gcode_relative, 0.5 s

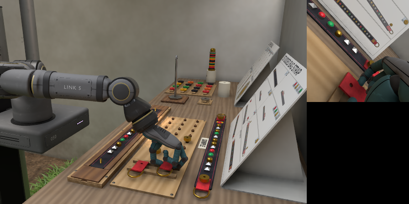R 617 -169 796, 0 0 -100, 100 0 0, 13, tips 14 21 90, 15 56 91, 6 37 54. Base. Camera 778 -741 1140, -32 91 -28, 94 33 1

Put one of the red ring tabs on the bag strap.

G91 G1 X-97.0 Y-37.4 Z11.1 A0.0 B-0.1 C0.6 S0.0
M100 (middle) 0.0 1.0 -1.5
